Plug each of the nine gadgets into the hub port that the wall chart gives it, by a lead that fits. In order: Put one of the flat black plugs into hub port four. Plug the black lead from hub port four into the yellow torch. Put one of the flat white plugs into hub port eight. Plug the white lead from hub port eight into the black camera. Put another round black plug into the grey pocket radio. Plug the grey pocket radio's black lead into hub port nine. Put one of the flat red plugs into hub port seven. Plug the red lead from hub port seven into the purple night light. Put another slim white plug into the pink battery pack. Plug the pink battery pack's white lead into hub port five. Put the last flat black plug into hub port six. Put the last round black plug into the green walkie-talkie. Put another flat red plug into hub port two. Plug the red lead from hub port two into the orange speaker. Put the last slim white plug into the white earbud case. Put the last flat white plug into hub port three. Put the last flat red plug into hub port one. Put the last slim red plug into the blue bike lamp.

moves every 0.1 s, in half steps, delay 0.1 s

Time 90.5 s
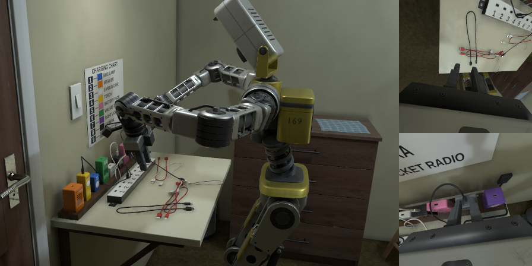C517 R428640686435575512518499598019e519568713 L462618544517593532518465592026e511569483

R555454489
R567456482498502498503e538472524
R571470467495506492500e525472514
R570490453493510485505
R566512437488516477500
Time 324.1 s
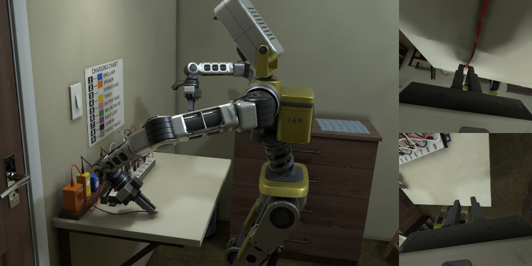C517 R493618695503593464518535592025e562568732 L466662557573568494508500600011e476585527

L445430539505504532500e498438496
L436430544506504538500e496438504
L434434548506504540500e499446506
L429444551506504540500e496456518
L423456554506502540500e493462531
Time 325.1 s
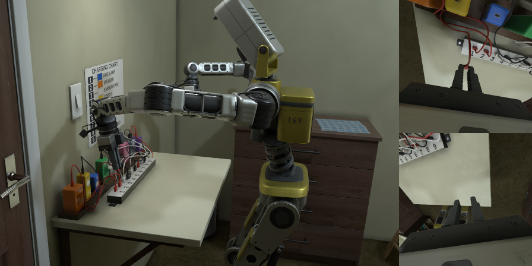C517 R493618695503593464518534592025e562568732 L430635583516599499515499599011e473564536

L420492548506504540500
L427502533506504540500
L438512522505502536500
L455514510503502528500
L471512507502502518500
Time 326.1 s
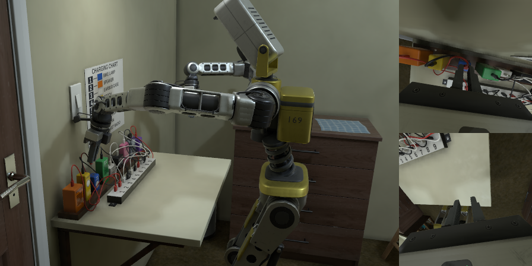C517 R493618696503593464518535592025e562568732 L406635595473596505520501598011e472565545

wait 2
L500504498501500508500
L502510498504500516500
L504516498507500527500e505480469
L506522497508500537500e507484463
L508524499508500541500e506506457
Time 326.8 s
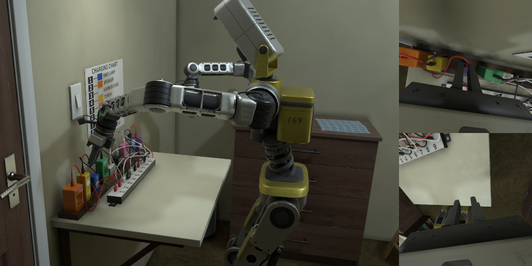C517 R493618695503593464518535592025e562568732 L406638594458591507519501598011e473562540

L508524499510500539500e504532455
L504518500507500531500
L502510500504500522500
L500504502503500512500
hold
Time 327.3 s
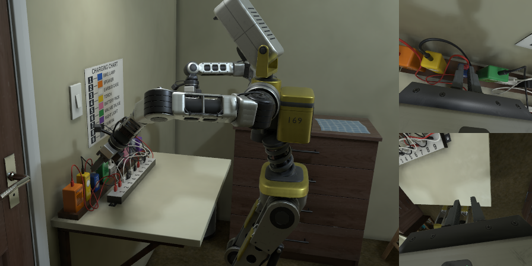C517 R493618696503593464518535592025e562568732 L408643594435575512519501598011e474567532

hold
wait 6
L502502500
L502506502
L502510500
L500510500
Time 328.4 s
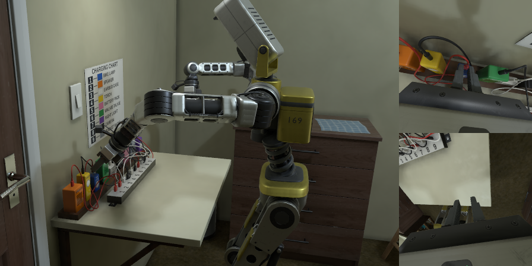C517 R493618695503593464518535592025e562568732 L408643594435575513519500598011e474568532

L500512500
L502518500
L504522500
L506528497
L506530497
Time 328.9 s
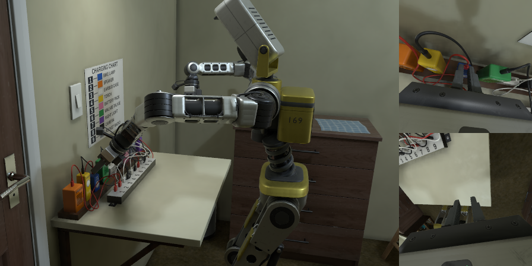C517 R493618695503593464518535592025e562568732 L408645595433573513519500598011e474570532

L506532497
hold
L506524497
L502512500
L500502500
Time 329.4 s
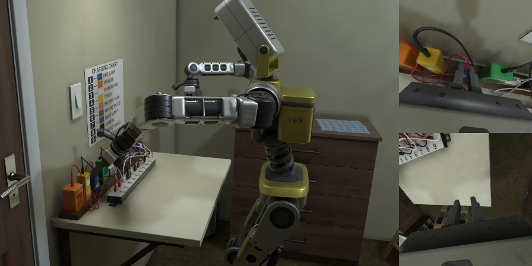C517 R493618695503593464518535592025e562568732 L408646594432572513519500598011e474571531

L500500500
hold
hold
L500500500500500500510
hold
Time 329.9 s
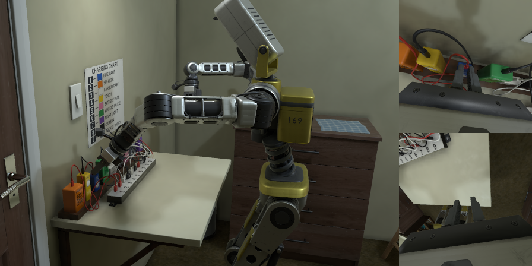C517 R493618696503593464518535592025e562568732 L408646594435575513519500598011e474570532

hold
hold
L502496500
L508490497
L520478496e505478487
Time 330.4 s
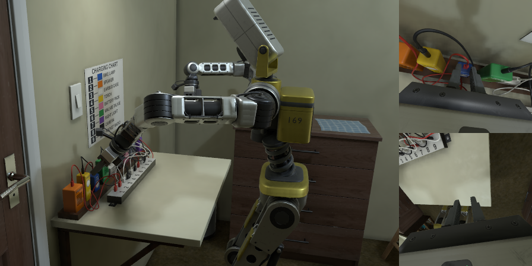C517 R493618696503593464518535592025e562568732 L408645594435575513519500598021e474570532

L531468493
L547458489
L561452486
L568450475501500494500e524458454
L572456459502502484500
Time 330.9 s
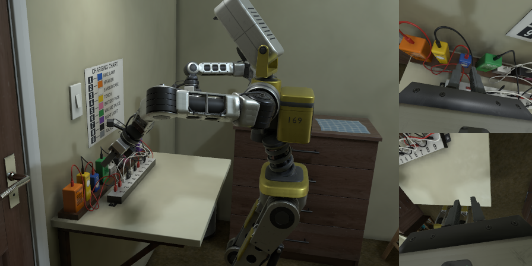C517 R493618695503593464518535592025e562568732 L420635592435575513519500598021e476563525

L573462439503504470503
L573470421506506457500
L572474411510508453500
L571476407509510451500
L571474407509510449500
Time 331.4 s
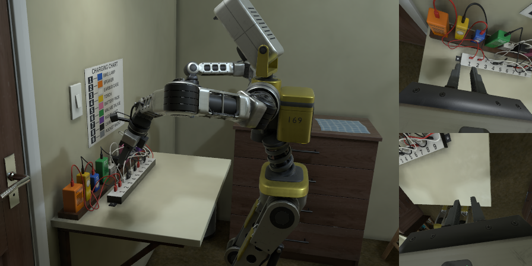C517 R493618695503593464518535592025e562568732 L439626573462590520522488597024e490556503

L572474409509508447500
L572474411509508449503
L570476413509508451500
L559478426508508459500
L541484446505506469500e527506483
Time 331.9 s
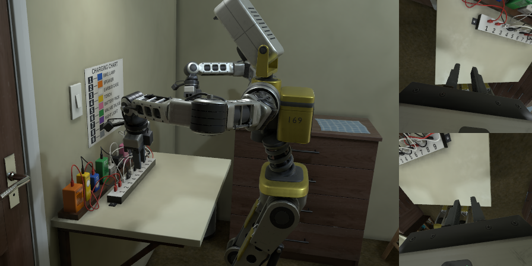C517 R493618695503593464518535592025e562568732 L458619549506595530520470593027e508562486

L523492470502504482500
L509496487
hold
hold
hold
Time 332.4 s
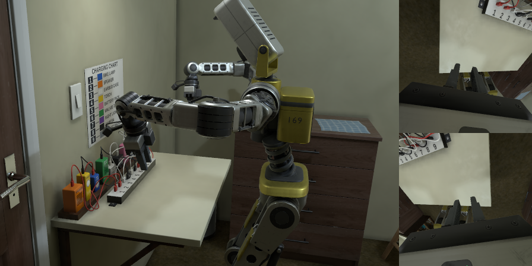C517 R493618695503593464518535592025e562568732 L463617544517594531519466592027e511563484

hold
hold
hold
hold
hold
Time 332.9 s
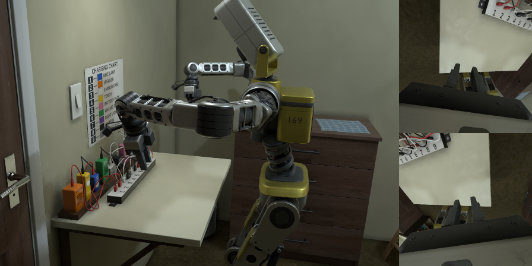C517 R493618695503593464518535592025e562568732 L462618544517594531519466592027e511563484

done
